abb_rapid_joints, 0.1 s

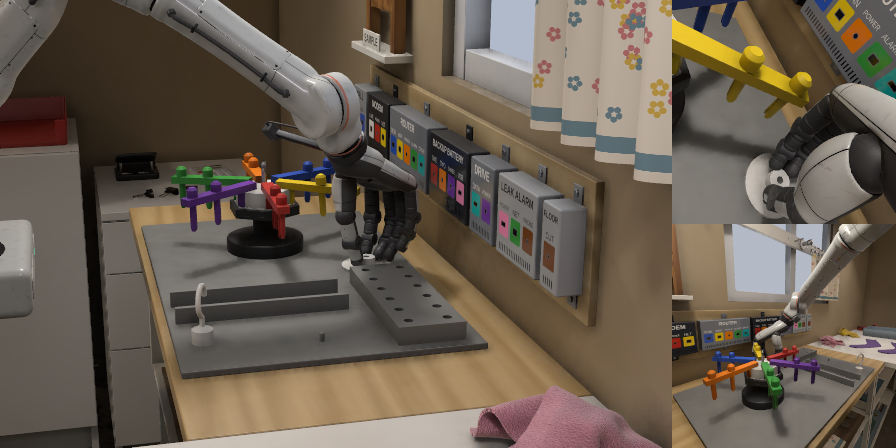R joints 20 34 90 33 53 -105, 706 -103 38, 0 0 -100, 77 64 0, 18, tips 21 45 176, 30 83 178, 6 86 177, -17 79 173, -40 82 155. Torso joints 443. Base. Camera 243 -1760 583, 23 93 -28, 97 -24 0
MoveAbsJ [20.3,34.5,90.4,33.4,52.7,-105.3], vmax, fine, tool0;
g_MoveTo 18.3;
Set_thumb [21.4,44.9,176.2];
Set_index [29.8,83.0,178.2];
Set_middle [5.8,86.1,177.3];
Set_ring [-17.5,79.3,173.0];
Set_little [-39.6,81.8,155.4];
Set_torso [442.8];
Set_base [0.0,0.0,0.0];

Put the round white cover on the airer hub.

g_MoveTo 3.2;
Set_thumb [22.3,53.0,174.5];
Set_index [29.1,78.2,177.1];
Set_middle [5.8,84.1,176.5];
Set_ring [-17.4,79.4,173.0];
Set_little [-39.5,81.9,155.4];
